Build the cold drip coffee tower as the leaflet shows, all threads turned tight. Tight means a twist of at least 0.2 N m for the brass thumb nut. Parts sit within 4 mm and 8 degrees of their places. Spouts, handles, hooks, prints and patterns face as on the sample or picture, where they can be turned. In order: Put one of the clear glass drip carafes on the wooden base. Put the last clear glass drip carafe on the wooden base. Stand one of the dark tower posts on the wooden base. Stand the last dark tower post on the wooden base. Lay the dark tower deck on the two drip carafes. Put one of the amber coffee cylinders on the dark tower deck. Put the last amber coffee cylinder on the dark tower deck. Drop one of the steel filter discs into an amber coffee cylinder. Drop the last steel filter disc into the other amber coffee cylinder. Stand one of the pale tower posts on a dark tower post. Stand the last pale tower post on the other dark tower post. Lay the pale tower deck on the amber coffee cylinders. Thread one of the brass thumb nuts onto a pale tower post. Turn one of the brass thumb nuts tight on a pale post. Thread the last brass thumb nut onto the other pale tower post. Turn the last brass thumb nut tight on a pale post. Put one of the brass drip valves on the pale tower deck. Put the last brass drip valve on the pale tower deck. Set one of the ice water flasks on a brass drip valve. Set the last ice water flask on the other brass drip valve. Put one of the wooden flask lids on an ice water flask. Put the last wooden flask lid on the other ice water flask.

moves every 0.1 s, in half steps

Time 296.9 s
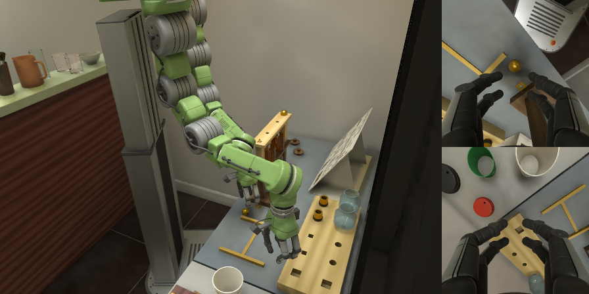C530 R534681409500600499457501590023t519480646i518520647m482520646r482480647e483616469 L519709503507600502472500596043t519529647i518470647m482470646r482530646e481626568

L498498502
hold
hold
hold
L500498502
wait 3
R498502502 L498504500
R498514502e500516498 L498514500e500516498
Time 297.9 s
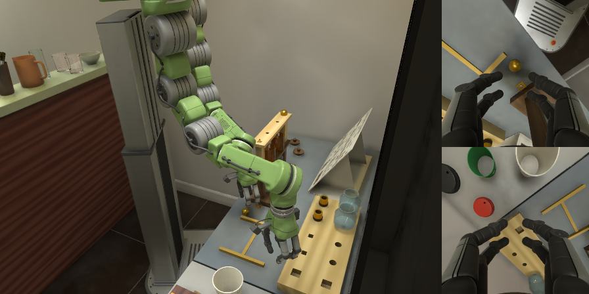C530 R534681409500600499457501590023t519480646i518520647m482520646r482480647e483617469 L519709503507600502472500596043t519529647i518470647m482470646r482530646e481626568

R498524502e500528498 L498524502e500530500
R498526502e500530498 L498526504e500530500
R500514502e500516498 L500514502e500516498
hold
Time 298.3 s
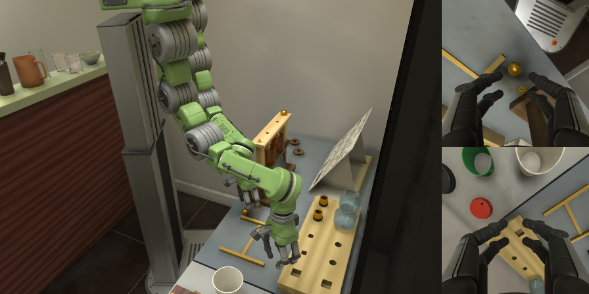C530 R534686409500600500457500590023t519480646i518520647m482520646r482480647e483622469 L519714503507600502473500596043t519529647i518470647m482470646r482530646e481631568

hold
L498518500
L498538500500498500500
R498498500 L498540500
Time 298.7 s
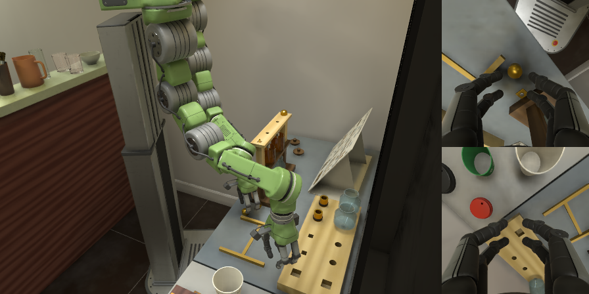C530 R534686410500600499457501590023t519480646i518520647m482520646r482480647e483622469 L519718503507600502472500596043t519529647i518470647m482470646r482530646e482631566

L498530500
R498498502 L500516502
hold
Li500497501
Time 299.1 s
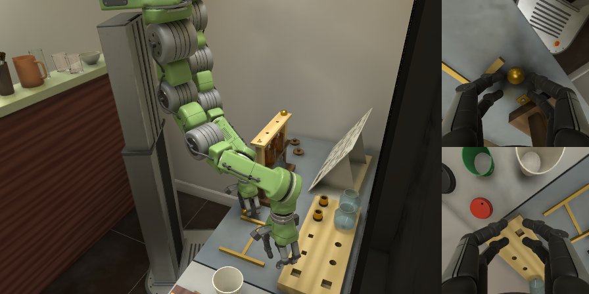C530 R534686409500600499457501590023t519480646i518520647m482520646r482480647e483622469 L519722502507600502472500596040t519529647i518473646m482470646r482530646e482631565

L496500502i500497501
Lt500496500i500501501m500502500r500498500
Lt500491499i500507500m500508500r500492500
Lt500487499i500511500m500512500r500488500
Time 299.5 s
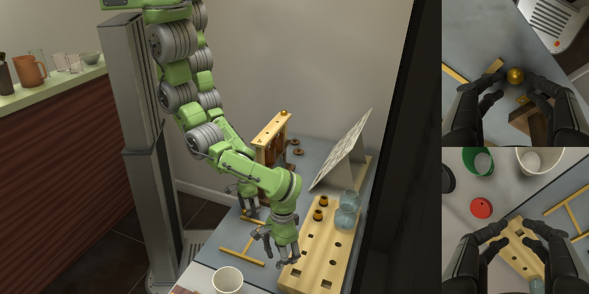C530 R534686409500600499457501590023t519480646i518520647m482520646r482480647e483622469 L519722502507600502471500596035t519525647i518474647m482473646r482527646e482631565

Lt500487500i500512500m500512500r500488500
Lt500499500i500507500m500511500r500489500
Lt500497498i500508497m500504498r500496498
Lt500492495i500515493m500509495r500492495
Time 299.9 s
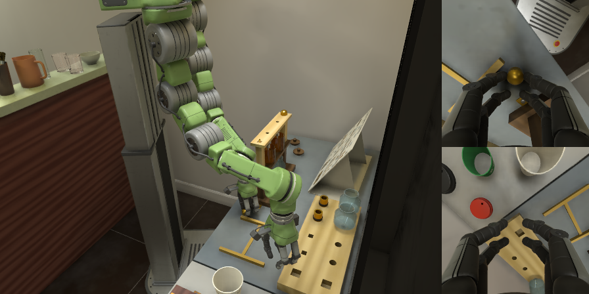C530 R534686409500600499457501590023t519480646i518520647m482520646r482480647e483622469 L519722502507600502472500596025t519521647i518480647m482485646r482515646e482631565

L500500502t500485494i500519492m500512493r500488493
Li500518493
Lt500484494i500519492m500508497r500492497
Lt500485495i500520493m500505499r500495499
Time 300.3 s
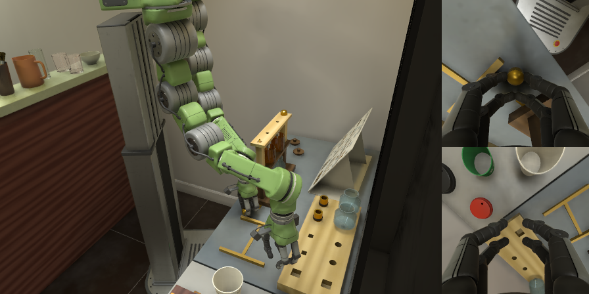C530 R534686409500600499457501590023t519480646i518520647m482520646r482480647e483622469 L519722502507600502472500596023t519519646i518481646m482494641r482506641e482631565

hold
hold
L498474502
L498446502
